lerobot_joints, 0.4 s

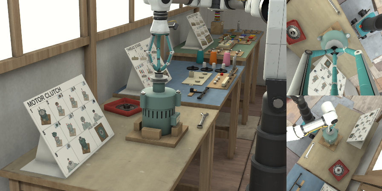R joints 89 53 -85 104 -90 93 121, 480 -196 304, 0 1 -100, -34 94 0, 12, tips 0 -12 198, 11 5 198, -10 7 198. Torso joints 408. Base. Camera 59 1417 696, 28 -91 -29, -96 -29 1
{"j1.pos": 89.4, "j2.pos": 53.2, "j3.pos": -85.3, "j4.pos": 104.3, "j5.pos": -90.1, "j6.pos": 93.4, "j7.pos": 121.0, "grip.pos": 7, "thumb_x.pos": 0.0, "thumb_y.pos": -12.2, "thumb_z.pos": 197.8, "index_x.pos": 11.5, "index_y.pos": 4.8, "index_z.pos": 198.2, "middle_x.pos": -9.6, "middle_y.pos": 7.1, "middle_z.pos": 198.3, "t1.pos": 407.7, "forward.pos": 0.0, "left.pos": 0.0, "turn_left.pos": 0.0}

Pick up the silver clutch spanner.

{"j1.pos": 89.3, "j2.pos": 53.1, "j3.pos": -85.5, "j4.pos": 104.5, "j5.pos": -90.3, "j6.pos": 93.3, "j7.pos": 121.0, "grip.pos": 16, "thumb_x.pos": 0.0, "thumb_y.pos": -20.2, "thumb_z.pos": 199.8, "index_x.pos": 18.1, "index_y.pos": 10.4, "index_z.pos": 200.0, "middle_x.pos": -18.3, "middle_y.pos": 10.4, "middle_z.pos": 199.7, "t1.pos": 407.7, "forward.pos": 0.0, "left.pos": -0.1, "turn_left.pos": 0.0}
